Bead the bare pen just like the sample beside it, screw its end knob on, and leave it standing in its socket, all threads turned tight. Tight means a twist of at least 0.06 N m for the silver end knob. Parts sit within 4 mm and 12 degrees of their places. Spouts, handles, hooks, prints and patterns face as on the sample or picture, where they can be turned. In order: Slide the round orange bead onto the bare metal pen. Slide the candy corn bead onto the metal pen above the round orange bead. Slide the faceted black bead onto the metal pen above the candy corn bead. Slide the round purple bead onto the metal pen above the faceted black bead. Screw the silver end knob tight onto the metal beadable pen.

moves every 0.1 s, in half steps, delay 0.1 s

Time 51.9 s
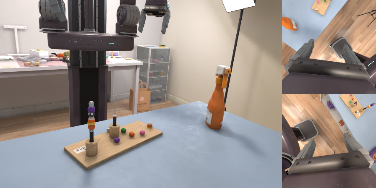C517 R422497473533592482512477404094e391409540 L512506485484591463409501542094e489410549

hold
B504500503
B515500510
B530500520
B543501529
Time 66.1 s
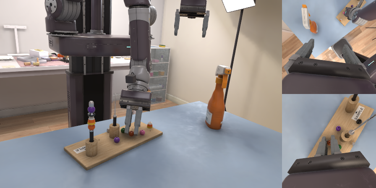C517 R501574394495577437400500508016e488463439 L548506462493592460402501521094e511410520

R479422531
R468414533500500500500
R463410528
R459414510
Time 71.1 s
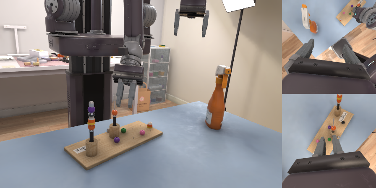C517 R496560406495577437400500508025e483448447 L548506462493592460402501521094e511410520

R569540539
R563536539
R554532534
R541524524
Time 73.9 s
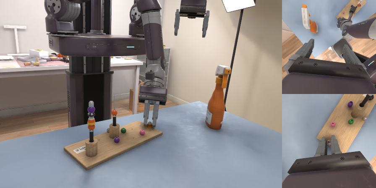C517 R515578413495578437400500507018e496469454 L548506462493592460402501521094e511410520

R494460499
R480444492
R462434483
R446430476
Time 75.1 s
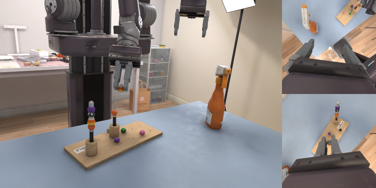C517 R490543401496578437400501507018e473434447 L548506462493592460402501521094e511410520

hold
hold
R498498500
R496498499
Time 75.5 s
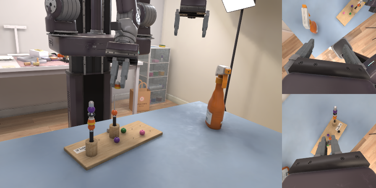C517 R488542400495578437400500507018e471432447 L548506462493592460402501521094e511410520

R493500487
R491504477
R491506475
R492506479
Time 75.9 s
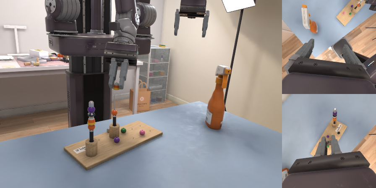C517 R488542397495578437400500507018e471433445 L548506462493592460402501521094e511410520

R494506489
R496506499
R498504502
R498502502
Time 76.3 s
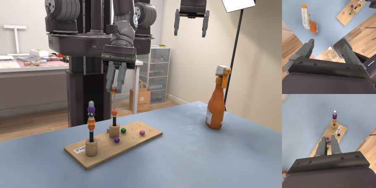C517 R487544394495578437400500507018e471435442 L548506462493592460402501521094e511410520

R498502502
hold
R498498500
hold
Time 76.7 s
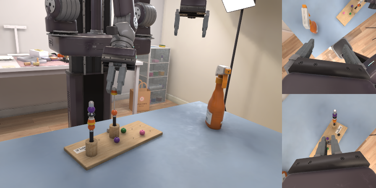C517 R487545394495578437400500507018e471435442 L548506462493592460402501521094e511410520

R498500500
R498516500
R500530500
R502540500
R502542500
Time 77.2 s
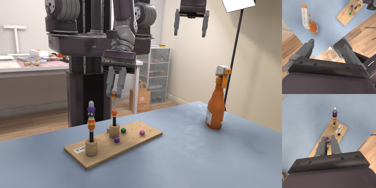C517 R487548394495578437400500508018e473438441 L548506462493592460402501521094e511410520

R500534500
R498522502
R498510502
R496502503500500500507
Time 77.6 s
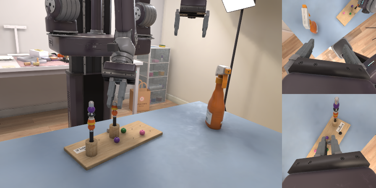C517 R488556393495578437400500508018e476445439 L548506462493592460402501521094e511410520

R498498500
hold
R498498500
hold
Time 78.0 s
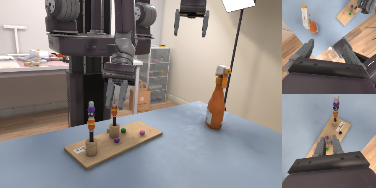C517 R488556393495578437400500508025e477446439 L548506462493592460402501521094e511410520

hold
R499492516
R498486533
R492490551500496500500
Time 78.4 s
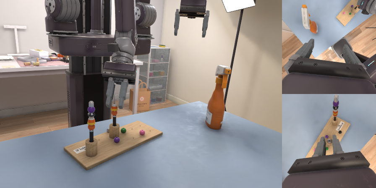C517 R488555397495578437400500507025e477444441 L548506462493592460402501521094e511410520

R483502556500492500500
R465526539500486500500
R450550516502482500500
R449556481502482500500e487550443
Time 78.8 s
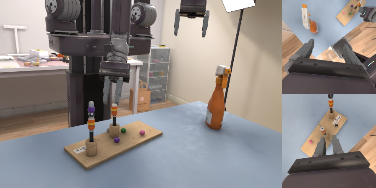C517 R482559405500577437400500499025e478445445 L548506462493591460402501521094e511410520

R457548449502482500500e472548420
R465540438502484500500
R474530438502488498500
R481520453
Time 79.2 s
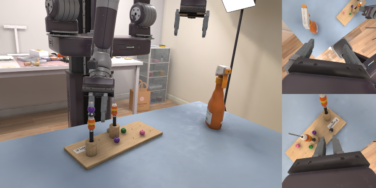C517 R474570394508578439401500487025e472456430 L548506462493592460402501521094e510410520

R488510472500496500500
R495502487
R497500496
hold
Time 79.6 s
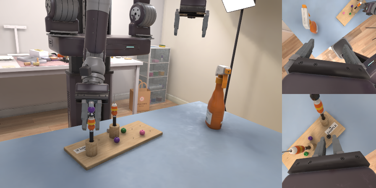C517 R472572388510579439401500484025e466459423 L548506462493592460402501521094e510410520

hold
R500506492
R503514483
R504518479
R504520479
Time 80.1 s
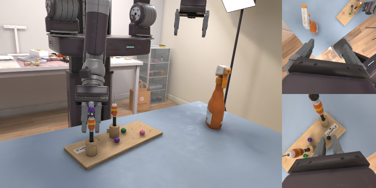C517 R473574386510579439401500484025e466461421 L548506462493592460402501521094e510410520

R501516484
R500510492
hold
R500498500
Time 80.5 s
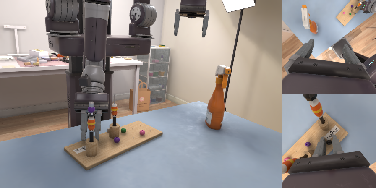C517 R473578382510579439401500484025e466464419 L548506462493592460402501521094e510410520

R500498500500498500489
hold
hold
R498498500498500500496
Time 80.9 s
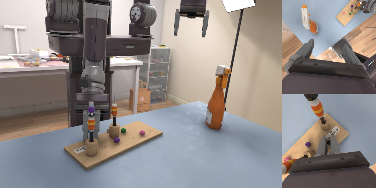C517 R473578382510579439401500483016e466464419 L548506462493592460402501521094e510410520

hold
hold
hold
hold
R498482502
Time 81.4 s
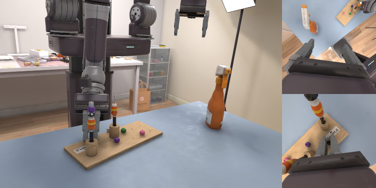C517 R473578382510578438401500483016e466465419 L548506462493592460402501521094e510410520

R501462504
R504444511
R509430523
R510422533
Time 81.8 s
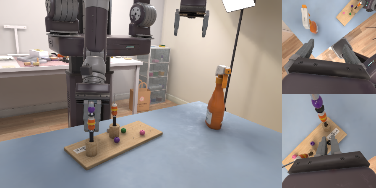C517 R474568384510578438401500483016e465457422 L548506462493592460402501521094e510410520

R516420540
R521420543
R525424542
R536434538
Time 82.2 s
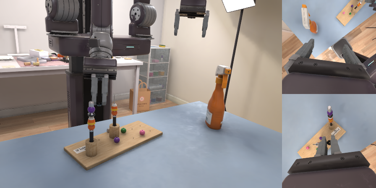C517 R478551393510578438401500483016e464441433 L548506462493592460402501521094e510410520

R542450528
R538470519
R530488508
R517496503
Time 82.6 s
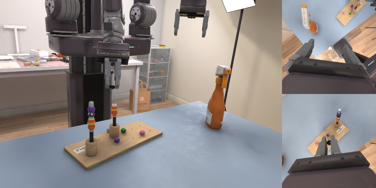C517 R486542398510578438401500483016e465431444 L548506462493592460402501521094e510410520

hold
R498498500500500498500
R498498500
hold
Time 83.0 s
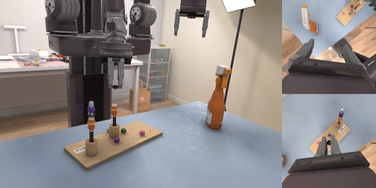C517 R488542398511578439401500483016e466431445 L548506462493592460402501521094e510410520

R498498498
R498500488
R498502478
R496504480
R497506486
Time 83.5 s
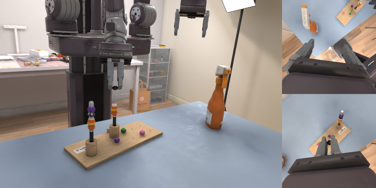C517 R487542396510578439401500483016e465432443 L548506462493592460402501521094e510410520

R497506494
R498506500
R498504502
R498502502
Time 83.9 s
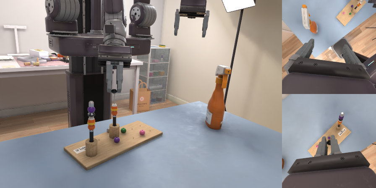C517 R487544394510578439401500484016e466433441 L548506462493592460402501521094e510410520

hold
hold
hold
R500516500
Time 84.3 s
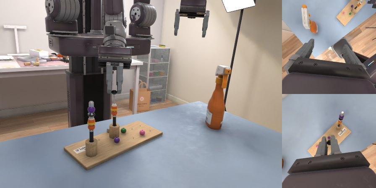C517 R487544394511578439401500483016e466434441 L548506462493592460402501521094e511410520

R504532497
R504532497
R500522500
R498512500
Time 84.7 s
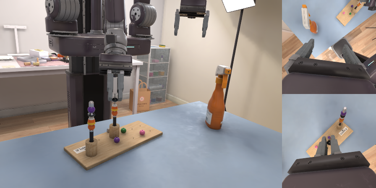C517 R488550393510578439401500484016e469439439 L548506462493592460402501521094e510410520

R498502502500500500510
R496498503500500500509
hold
hold
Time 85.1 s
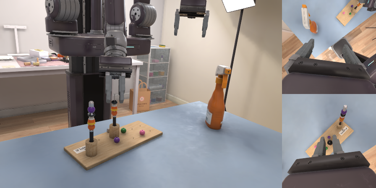C517 R488551393511578439401500483025e469440438 L548506462493592460402501521094e510410520

hold
hold
R496490519
R493482536500502500500
R494482540502510498500
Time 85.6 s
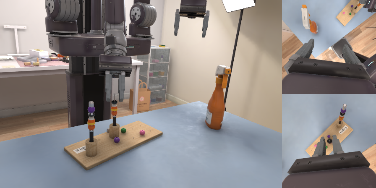C517 R487550397510578439401500484025e469438441 L548506462493592460402501521094e510410520

R499486535503520495500
R502496522505528493500
R505504507504532491500
R508506498504532491500
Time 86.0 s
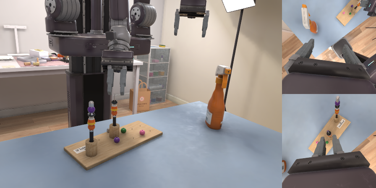C517 R488548402504580440400505500025e471436445 L548506462493592460402501521094e510410520

R506508499506532491500
R506508499506532491500
R506506501504534491500
R506506501504532491500
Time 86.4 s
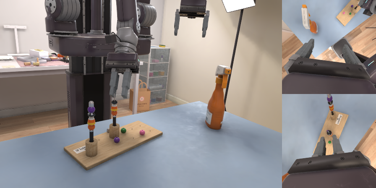C517 R490550401495582443404511526025e474438444 L548506462493592460402501521094e510410520

R506506501506532491500
R508506500506532491500
R506506501504534491500
R506506501504534491500
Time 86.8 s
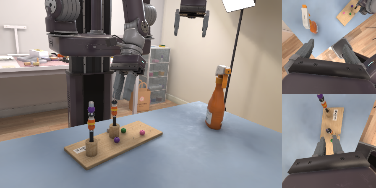C517 R492552401487585450414516549025e476439443 L548506462493592460402501521094e510410520

R506508501506532491500
R508506500506532491500
R508506500504532491500
R507506503504532491500
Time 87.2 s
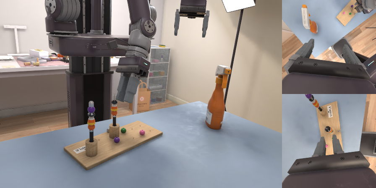C517 R494554401481589458433519572025e479442441 L548506462493592460402501521094e510410520

R509506502504534491500
R508506500506534491500
R508508500506532491500
R508508500504532491500
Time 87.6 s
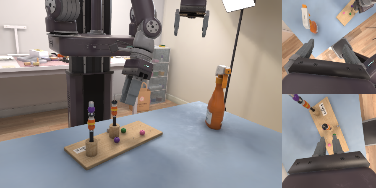C517 R496556401478592467453520586025e479444439 L548506462493592460402501521094e510410520

R509506502504532491500
R509506502506532491500
R506506501506532491500
R508506500504532491500
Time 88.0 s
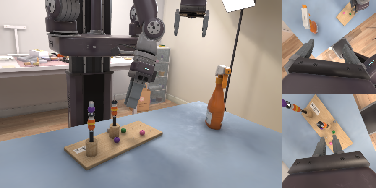C517 R498558402477595478480518596025e480446435 L548506462493592460402501521094e510410520

R510508500504532491500
R508508498506532491500
R505510495506534491500
R504512489504534491500
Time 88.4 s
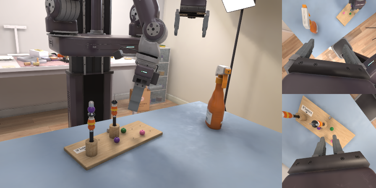C517 R500560401479597487503514599025e480448433 L548506462493592460402501521094e510410520

R501514485504532489500
R498518480506532489500
R495520474506532491500
R491524467504532491500
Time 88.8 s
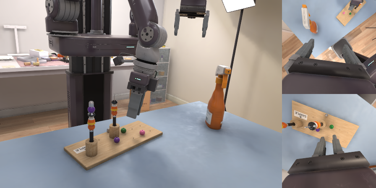C517 R500564396484599497532508595025e477454426 L548506462493591460402501521094e510410520

R490528459504532491500
R485530454504530491500
R483530452504528491500
R484524462503522493500
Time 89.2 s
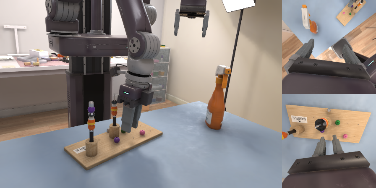C517 R498571386491600504553501585025e473462417 L548506462493591460402501521094e510410520

R489514476501514496500
R494506489
hold
hold
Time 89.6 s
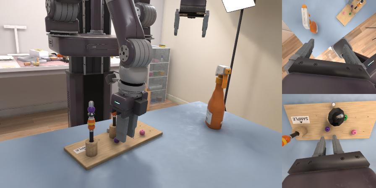C517 R496573383493600505559500581025e471465414 L548506462493592460402501521094e510410520

hold
R493506505
R486514511
R480520514
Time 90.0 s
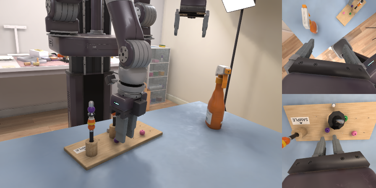C517 R495575384493600505558500581025e471465414 L548506462493592460402501521094e510410520

R480520514
R484516511
R489510508
R493504505
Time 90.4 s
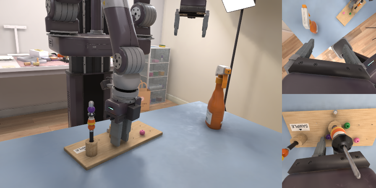C517 R492579386493600505558500581025e471466413 L548506462493592460402501521094e510410520

hold
hold
R500498502500500500488
hold
hold
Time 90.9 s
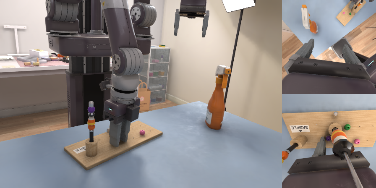C517 R492579386493600505558500581016e471466414 L548506462493592460402501521094e510410520

hold
R498498500500500500496
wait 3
R498482502
R498462502
R501438506
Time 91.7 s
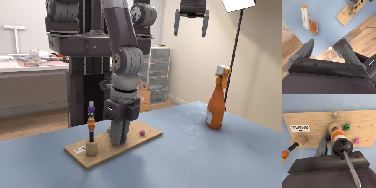C517 R492578386493600505558500581016e471465414 L548506462493592460402501521094e510410520

R502420510
R505410513
R505406515
R505412515
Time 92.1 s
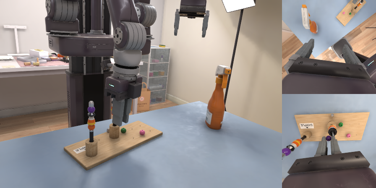C517 R492562388493600505558500581016e468452418 L548506462493592460402501521094e510410520

R505422515
R504440511
R502462508
R501482504
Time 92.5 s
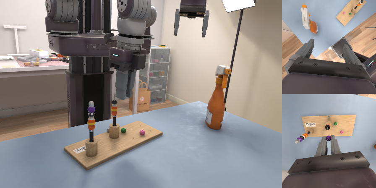C517 R494544391493600505558500581016e465440425 L548506462493592460402501521094e510410520

hold
hold
R498498500
R494498503
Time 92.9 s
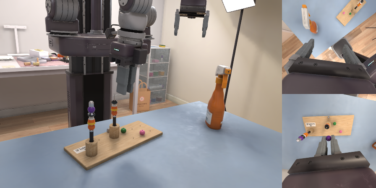C517 R494543391493600505558500581016e465439425 L548506462493592460402501521094e510410520

R484498511
R475500517
R471504520
R473506518
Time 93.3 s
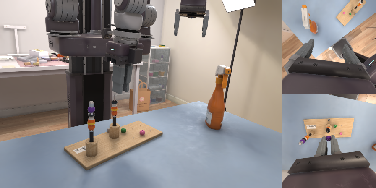C517 R490544394493600505558500581016e463438426 L548506462493592460402501521094e510410520

R484508511
R495508505
R500514502
R502518500
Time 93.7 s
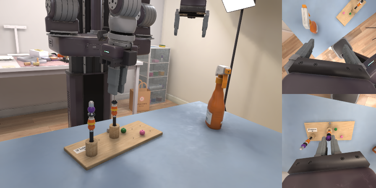C517 R488546395493600505558500581016e463438426 L548506462493592460402501521094e510410520

R502520500
R502518500
R500510502
R500502502500500498510
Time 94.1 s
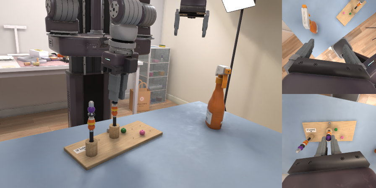C517 R488550395493600505558500581016e464440425 L548506462493592460402501521094e510410520

R498498502500500500509
hold
hold
hold
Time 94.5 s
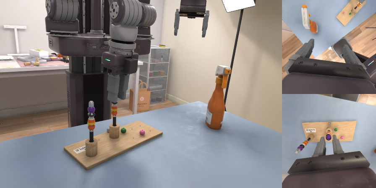C517 R488550395493600505558500581025e464440425 L548506462493592460402501521094e510410520

hold
R514490489
R529480480500498498500
R529470482502490500500
R520462488504478499500
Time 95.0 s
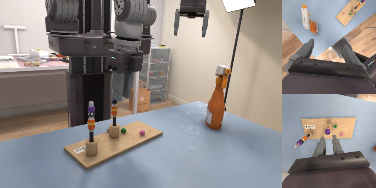C517 R492548392493600505557499582025e465441424 L548506462493592460402501521094e510410520

R504462501504470499500
R490466512506466499492
R487468515506464499500
R487472515506464499500
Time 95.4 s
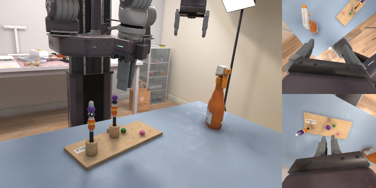C517 R493540393492599508537496593017e464438426 L548506462493592460402501521094e510410520

R489474514506464497500
R489478514506464497500
R489480514504464497500
R489482514504464497500
